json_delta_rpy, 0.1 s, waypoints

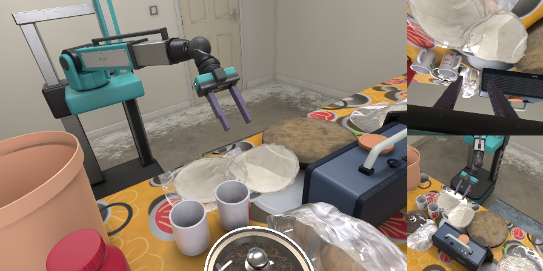R 820 316 928, 74 -3 -67, 4 100 0, 60. Camera 1330 -21 1246, -79 35 -50, 47 87 -12

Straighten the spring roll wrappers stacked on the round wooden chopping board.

{"arm": {"position": {"x": -11.6, "y": 26.1, "z": -3.2}, "rotation": {"roll": -0.2, "pitch": 0.1, "yaw": 3.2}}}
